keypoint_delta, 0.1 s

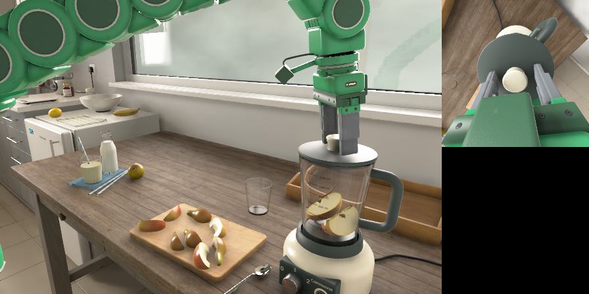R 208 162 552, 12 99 1, 11 0 -99, 62. Camera 460, -1 29 96, 100 2 0

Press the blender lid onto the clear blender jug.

R499484500503500501503500501
